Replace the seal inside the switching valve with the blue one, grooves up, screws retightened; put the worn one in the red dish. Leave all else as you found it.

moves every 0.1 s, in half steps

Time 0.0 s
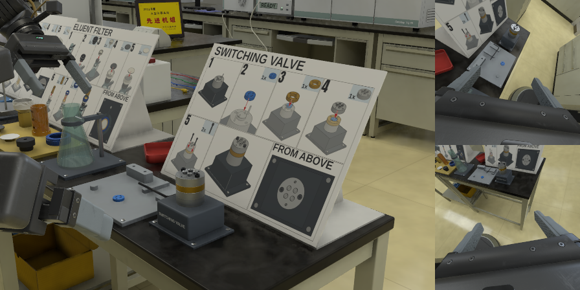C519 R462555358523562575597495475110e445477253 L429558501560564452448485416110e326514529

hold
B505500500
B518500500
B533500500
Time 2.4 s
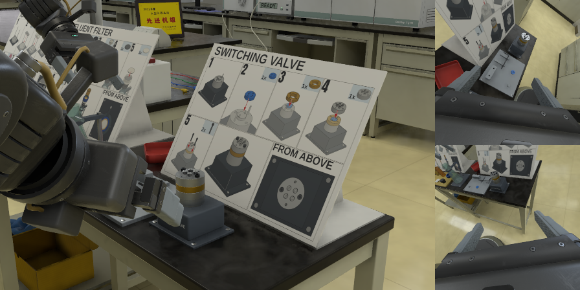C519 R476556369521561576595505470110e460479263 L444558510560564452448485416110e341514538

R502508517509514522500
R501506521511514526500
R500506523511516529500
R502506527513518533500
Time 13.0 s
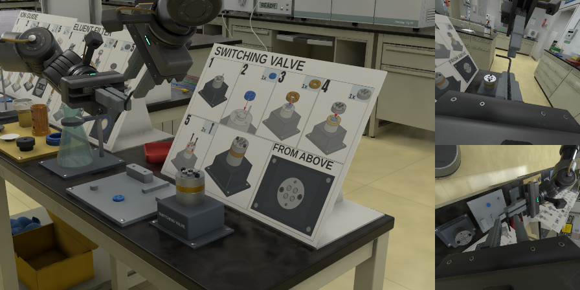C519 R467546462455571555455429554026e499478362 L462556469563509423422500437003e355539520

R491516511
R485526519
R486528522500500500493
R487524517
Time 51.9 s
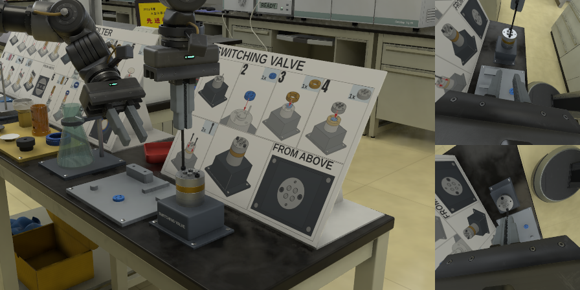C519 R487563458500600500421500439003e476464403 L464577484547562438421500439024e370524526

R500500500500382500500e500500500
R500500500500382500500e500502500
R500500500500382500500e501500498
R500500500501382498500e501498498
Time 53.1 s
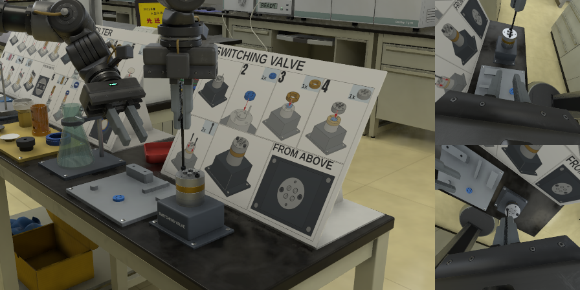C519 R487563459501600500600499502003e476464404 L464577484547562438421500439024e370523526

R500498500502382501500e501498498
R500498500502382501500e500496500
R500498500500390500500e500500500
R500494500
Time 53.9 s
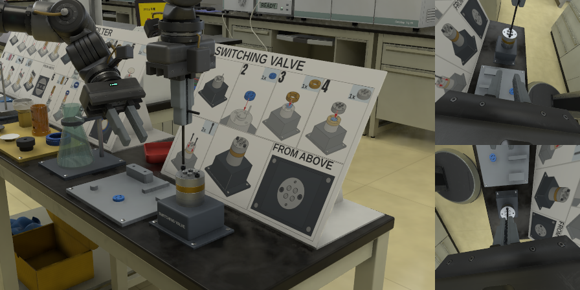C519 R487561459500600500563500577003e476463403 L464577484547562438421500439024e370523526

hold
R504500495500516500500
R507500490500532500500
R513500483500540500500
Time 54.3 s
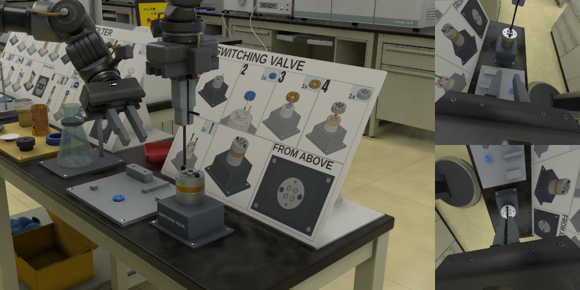C519 R488561458500600500574500568003e477464402 L464577484547562438421500439024e370523526

R520500477500542500500
R522502474500542500500
R521506476500540500500
R515504484500540500500
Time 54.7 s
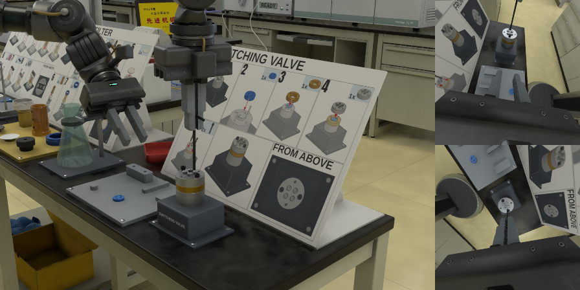C519 R492562453500600500590500544003e481465398 L464577484547562438421500439024e370523526

R509502489500546500500
R502500497500570500500
R501500498500598500500
R500500500500616500500
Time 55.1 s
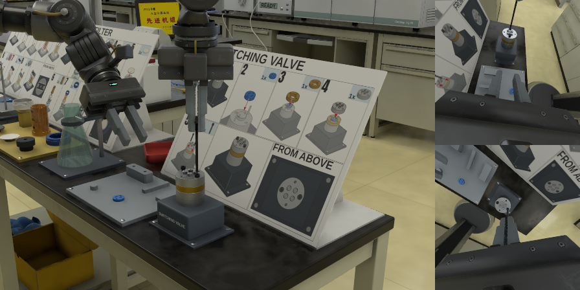C519 R493562452500600500599500489003e483469396 L464577484547562438421500439024e370523526

R501500498500618500500e502516497
R498500499500616500500
R500498500500618500500e500498500
R498500499500618500500e499494502
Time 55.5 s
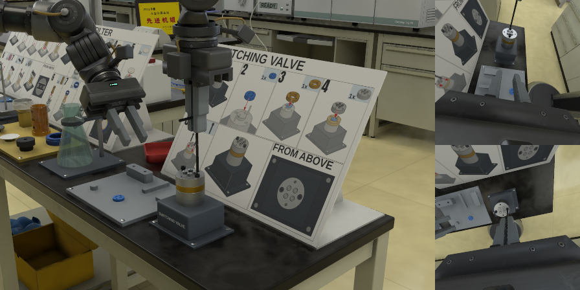C519 R493562452500600500559500419003e484472395 L464577484547562438421500439024e370523526

R499498502500618500500
R500500500500618500500e500504500
R500502497499618502500e499498502
R500498500500618500500e500494500
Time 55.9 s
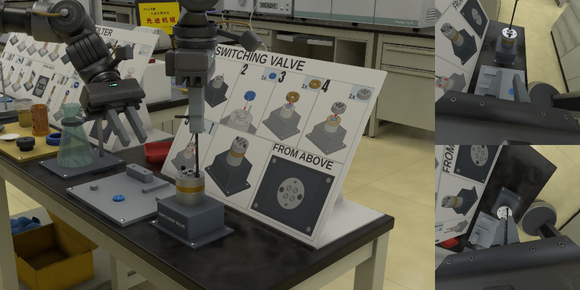C519 R493562452500600500480500402003e484472395 L464577484547562438421500439024e370524526

R499496502500618500500e499496502
R498500499500618500500e500502500
R500500500500618500500e499502502
R501502498500618500500e499498502
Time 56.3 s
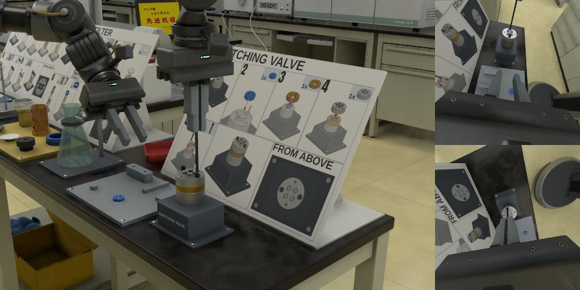C519 R493562452501600500414500449003e484472395 L464577484547562438421500439024e370524526

R500500500499620502500e502498501
R500498500502618501500e500500500
R498500499500618500500e501502498 Le497500500
R501498498500616500500e501496498
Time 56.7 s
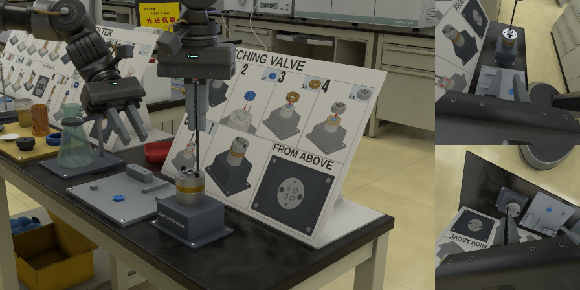C519 R493562452500600500405500530003e484471395 L464577484547562438421500439024e370522526

R498502499499612502500
R502496501500584500500e505504496
R498502499500548500500
R498500499500520500500
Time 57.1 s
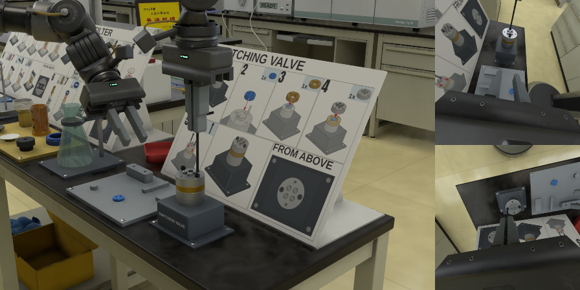C519 R493562452500600500432500573003e484472395 L464577484547562438421500439024e370523526

hold
hold
R500500500500500500500
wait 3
R500502500
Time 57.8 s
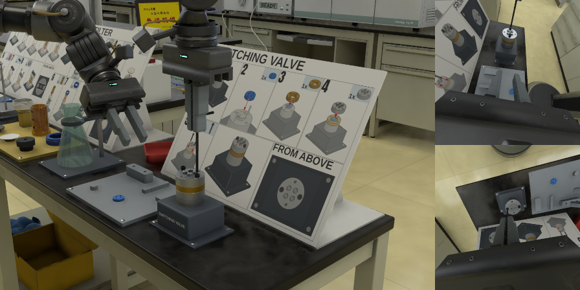C519 R493562452500600500432500574003e484473395 L464577484547562438421500439024e370523526

R500504500
R500506500
R500504500
R500506500
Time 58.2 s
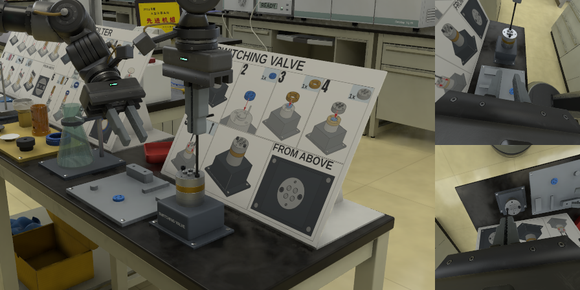C519 R493563452500600500432500574003e484473395 L464577484547562438421500439024e370523526

R500506500
hold
hold
R500500500500460500500
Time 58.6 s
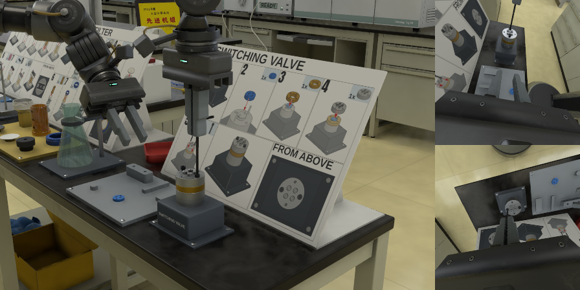C519 R493563452500600500431500572003e484474395 L464577484547562438421500439024e370523526

R500500500500418500500
R500500500500392500500e498472503
R500500500500384500500
R500500500500382500500
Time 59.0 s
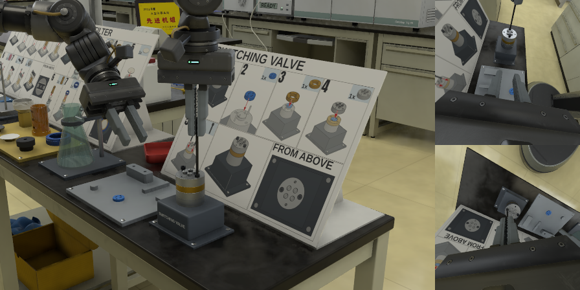C519 R493563452500600500400500505003e483469396 L464577484547562438421500439024e370523526

R500500500500384500500e491472508
R500500500500382500500
R500500500500382500500e492480507
R500500500500382500500e497492500
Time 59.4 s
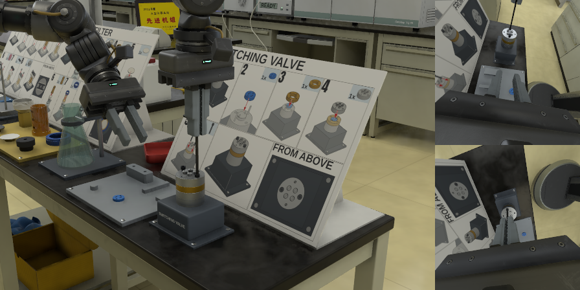C519 R493563452499600500429500429003e481465398 L464577484547562438421500439024e370523526

R500500500501382498500e501500498
R500500500500382500500e500500500
R500500500500382500500e500498500
R500500500500384500500e499500502
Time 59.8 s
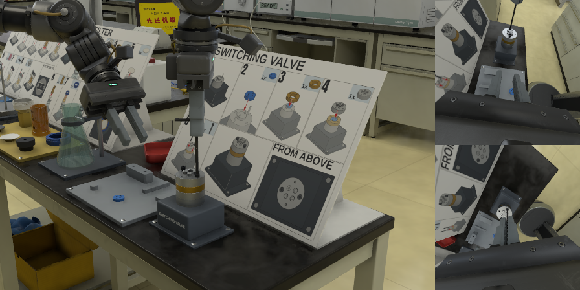C519 R493563452500600500505500400003e481464398 L464577484547562438421500439024e370523526

R500500500500380500500e500500500
R500500500500382500500e501500498
R500500500502380501500
R500500500502382501500e501500498
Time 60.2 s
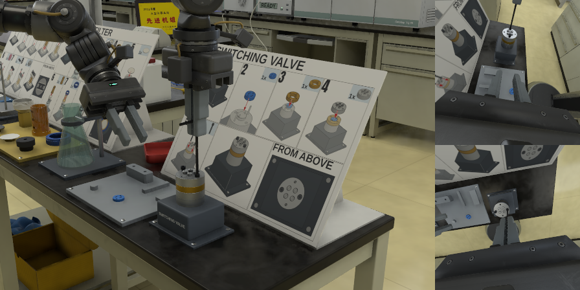C519 R493563452500600500577500437003e481464398 L464577484547562438421500439024e370523526

R500500500500384500500e505504494
R500500500500382500500e505504494
R500498500500382500500e501500498
R500498500500382500500e500498500
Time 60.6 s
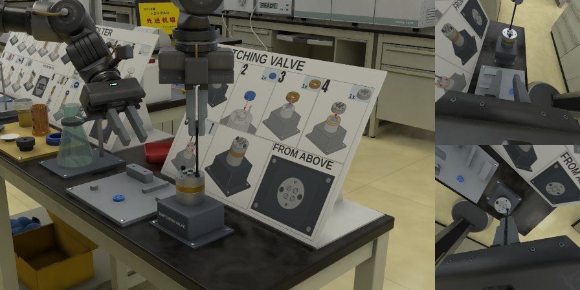C519 R493563452500600500599500514003e481464398 L464577484547562438421500439024e370523526

R500498500500382500500e501500498
R500498500502382501500e501498498
R500498500502380501500
R500498500500382500500e492484507
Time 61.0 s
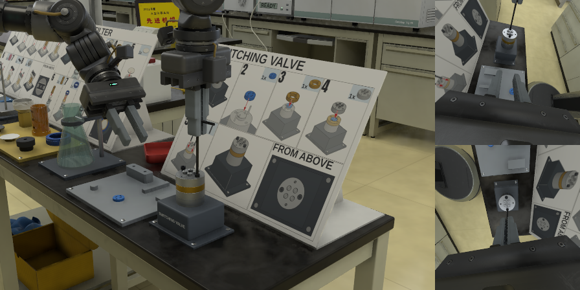C519 R493563452500600500556500583003e481463398 L464577484547562438421500439024e370523526

R500498500500392500500
R500492500
R500488500500496500500
R500488500500554500500
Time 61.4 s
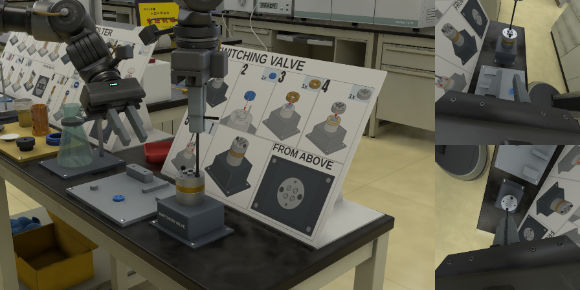C519 R493562452500600500529500596003e480460399 L464577484547562438421500439024e370523526

R500496497500594500500
R500502497500614500500
R500502500500618500500
R500500500500618500500
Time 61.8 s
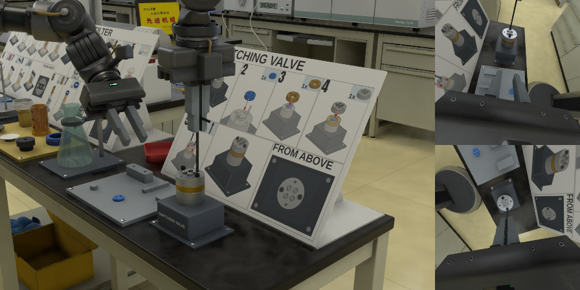C519 R493562452500600500588500547003e482465396 L464577484547562438421500439024e370523526

R500500500498618499500
R500500500498618499500e504518498
R498500499500618500500
R500498500500618500500
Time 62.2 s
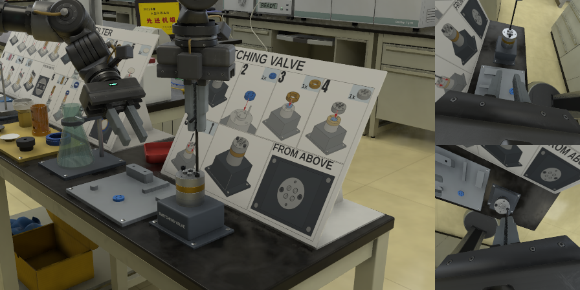C519 R493562452500600500594500466003e483470396 L464577484547562438421500439024e370523526

R500500500500618500500e500510500
R500500500500618500500e500502500
R498500499500618500500e501496498
R498500499500618500500e501502498
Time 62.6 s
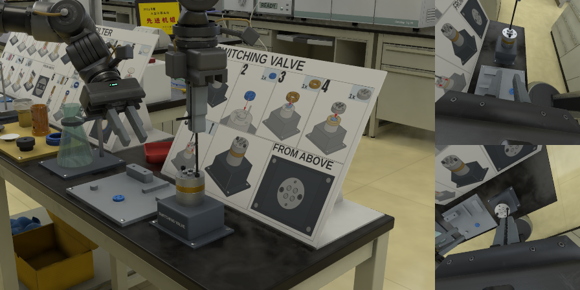C519 R493562452500600500538500408003e484471395 L464577484547562438421500439024e370524526

R500498500500616500500e499494502
R500500500500618500500
R500498500500618500500e500502500
R500502497499618502500e500498500
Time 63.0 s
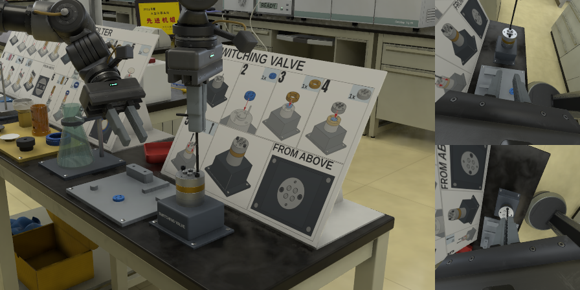C519 R493562452500600500457500410003e484472395 L464577484547562438421500439024e370523526

R500500500499618502500e498496503
R500500500500618500500e501504498
R499498502500618500500e500500500
R498500499500616500500e501502498
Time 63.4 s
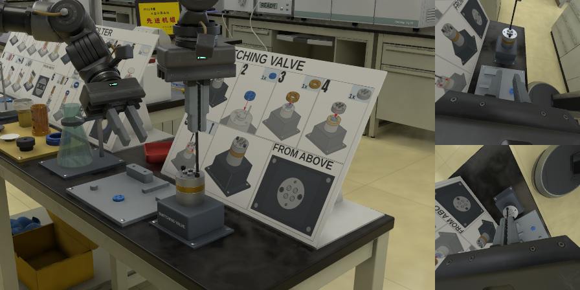C519 R493562452500600500404500470003e484472395 L464577484547562438421500439024e370523526

R500498500500618500500e500500500
R500500497500620500500e501496498
R500500500500616500500
R498502499500602500500e501502498
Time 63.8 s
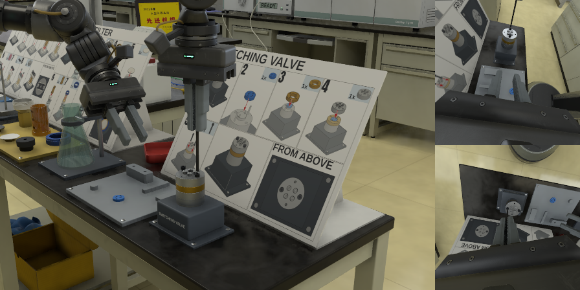C519 R493562452500600500414500551003e484472395 L464577484547562438421500439024e370522526

R498502499500582500500
R502496501500550500500
hold
hold
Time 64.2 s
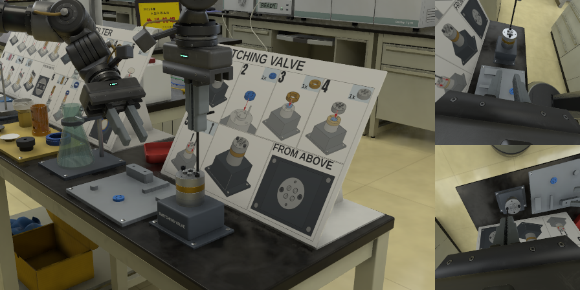C519 R493562452500600500433500574003e484473395 L464577484547562438421500439024e370523527

hold
R498502499
R498504499
R498506499
R501504498
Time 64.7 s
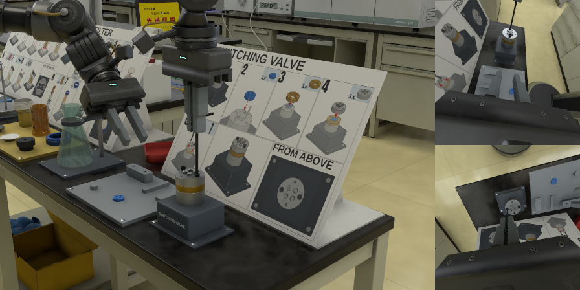C519 R493562452500600500432500574003e484473395 L464577484547562438421500439024e370524526

R501504498
R500506500
hold
hold
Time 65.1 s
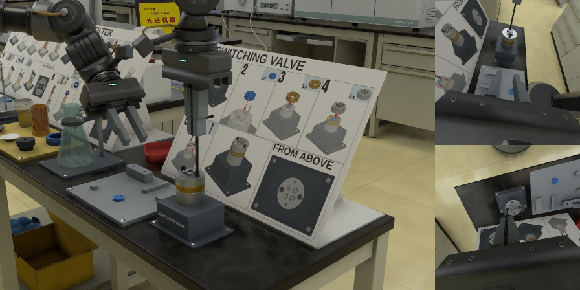C519 R493563452500600500432500574003e484474395 L464577484547562438421500439024e370524526

hold
R500500500500460500500e498484503
R500500500500418500500
R500500500500390500500
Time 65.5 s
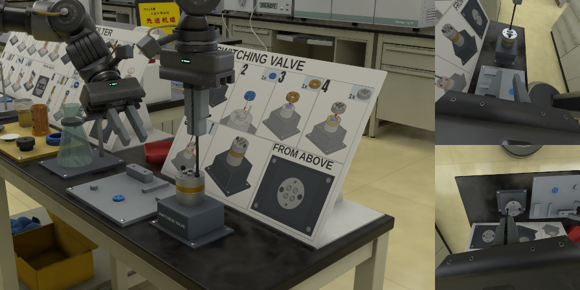C519 R493563452500600500415500553003e483471396 L464577484547562438421500439024e370523526

R500500500500386500500
R500500500500382500500e490470510
R500500500500382500500
R500500500500382500500
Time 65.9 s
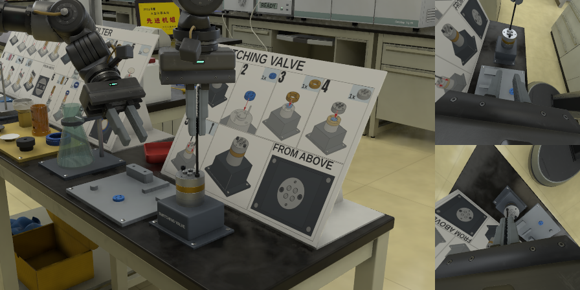C519 R493563452500600500403500474003e482466397 L464577484547562438421500439024e370523526

R500500500498382499500e492486507
R500500500500382500500e496498505
R500500500500382500500e500500500
R500500500500380500500e501500498
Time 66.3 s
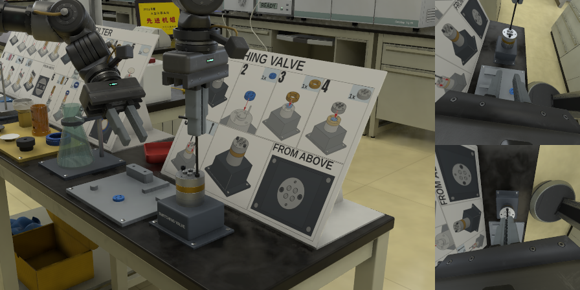C519 R493563452500600500454499411003e481464398 L464577484548562438421500439024e370523526

R500500500501382498500e499500502
R500500500500384500500e499500502
R500500500500384500500e501500498
R500500500500382500500e502502497
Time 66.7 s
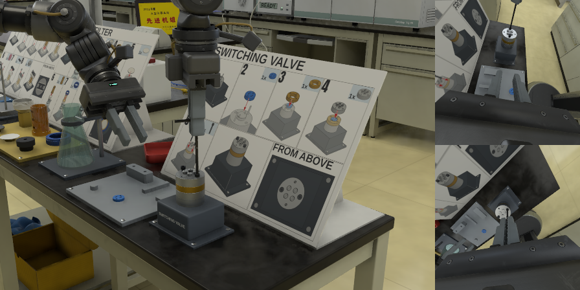C519 R493563452500600499535499406003e481464398 L464577484547562438421500439024e370523526

R500500500502380501500e502502497
R500500500502382501500e501500498
R500500500500382500500e501498498
R500500500500384500500e501500498
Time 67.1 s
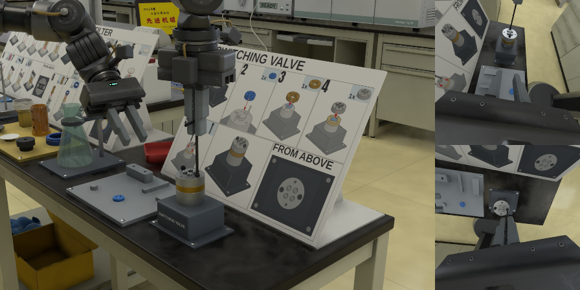C519 R493563452500600500593500464003e481464398 L464577484547562438421500439024e370523526

R500500500500382500500e501500498
R500500500500382500500e500500500
R500500500500382500500e499498502
R500498500502382501500e501498498
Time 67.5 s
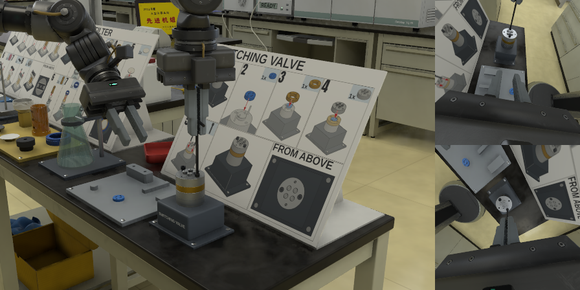C519 R493563452501600500590500544003e481464398 L464577484547562438421500439024e370523526

R500498500502382501500e501500498
R500498500500382500500
R500498500500392500500e494486505
R500494500
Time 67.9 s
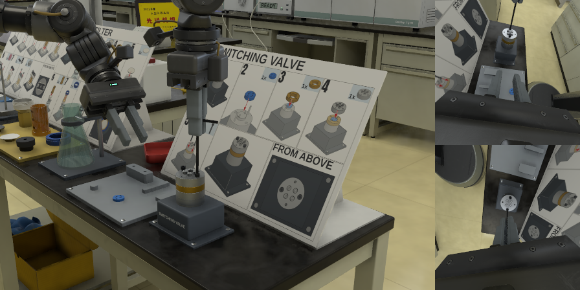C519 R493563452500600500529500596003e480462398 L464577484547562438421500439024e370523526

R500488500500496500500
R500488500500554500500
R500494500500594500500
R498500499500614500500
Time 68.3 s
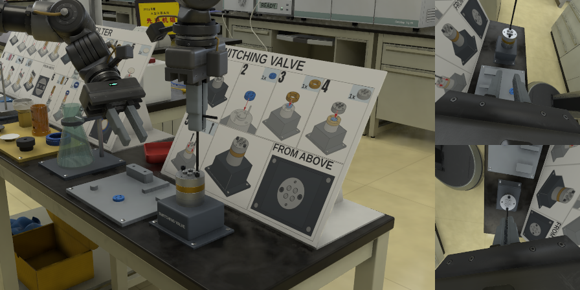C519 R493561452500600500553500585003e481463397 L464577484547562438421500439024e370523526

R500502500500618500500
R501500498500620500500
R498502499500618500500
R498500499500616500500e506520495
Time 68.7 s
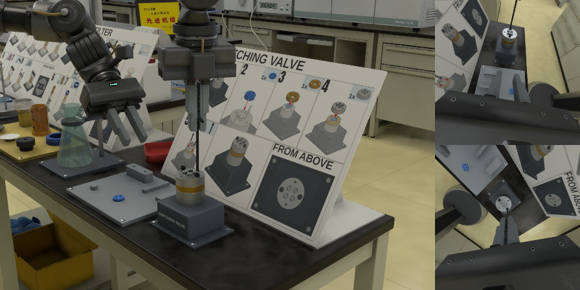C519 R493562452500600500599500517003e483469395 L464577484547562438421500439024e370523526

R498500499500616500500
R500500500500618500500e500506500
R500500500500620500500e500500500
R500498500500618500500e500496500
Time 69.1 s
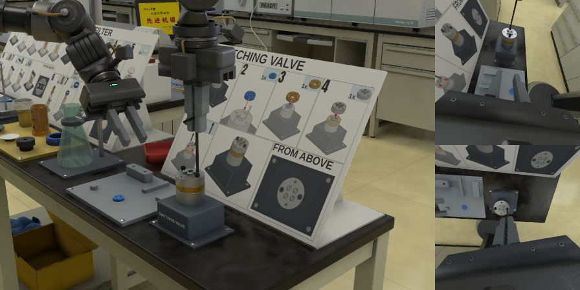C519 R493562452500600500579500439003e484471395 L464577484547562438421500439024e370523526

R500498500500618500500e500502500
R498500499499618502500e498502503
R498500499499620502500e498500503
R500500500500618500500e500498500
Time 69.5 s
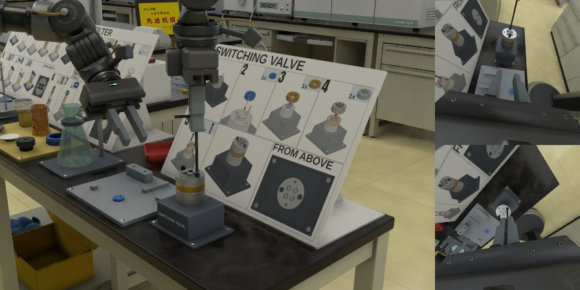C519 R493562452500600500508500400003e484471395 L464577484547562438421500439024e370523526

R500500500500618500500e501500498
R500500500500618500500e500502500
R500498500500620500500e500498500
R500500500500618500500e500500500
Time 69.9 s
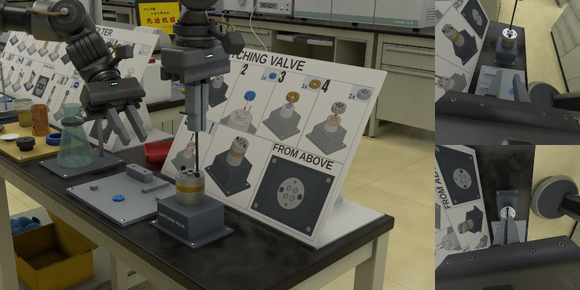C519 R493561452500600500431500428003e484471395 L464577484548562438421500439024e370523526

R500500497500616500500e498504499
R500498500499616502500e503500500
R500500500499618502500e502496501
R500500500500620500500e500502500
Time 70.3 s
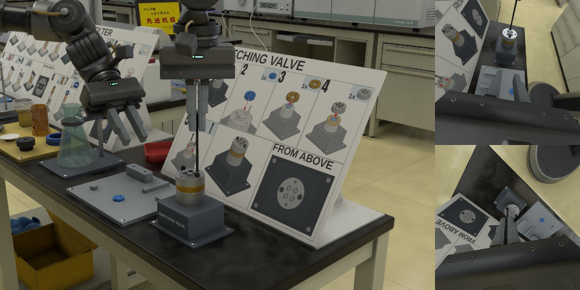C519 R493562452500600500400500502003e484471395 L464577484547562438421500439024e370523526

R498500499500616500500e502504497
R498500499500602500500
R500500500500582500500
R500500500500550500500
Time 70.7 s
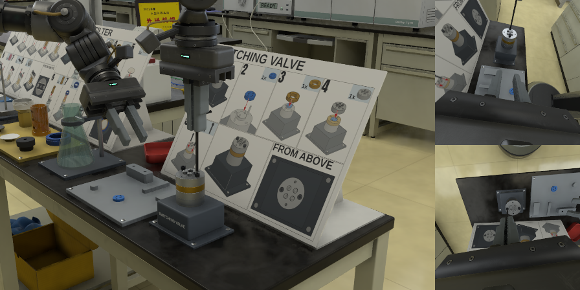C519 R493562452500600500426500568003e484473395 L464577484547562438421500439024e370523526

R500500500500520500500
hold
hold
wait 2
R501502498
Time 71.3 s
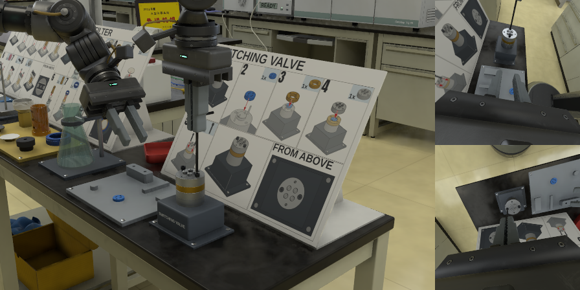C519 R493562452500600500433500574003e484474395 L464577484547562438421500439024e370523526

R501504498
R500504500
R500506500
R498506499
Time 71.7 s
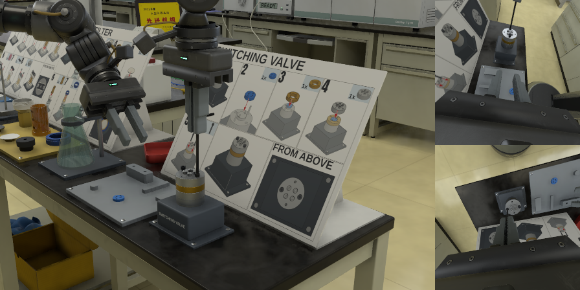C519 R493563452500600500433500574003e484475395 L464577484547562438421500439024e370523526

hold
hold
R500500500
hold
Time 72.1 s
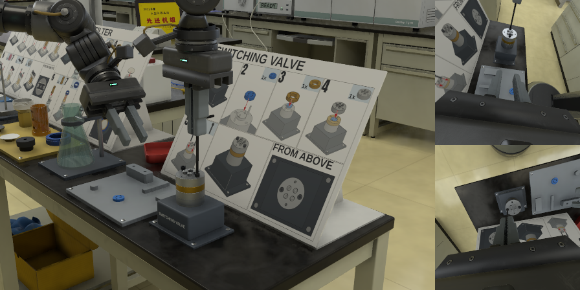C519 R493563452500600500433500574003e484475395 L464577484547562438421500439024e370523526

hold
R500500500500458500500e498484503
R500500500500416500500
R500500500500392500500
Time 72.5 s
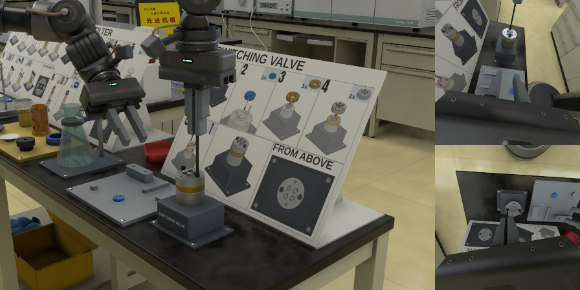C519 R493563452500600500410500544003e484472395 L464577484547562438421500439024e370523526

R500500500500386500500
R500500500500384500500e491468508
R500500500500382500500
R500500500501384498500
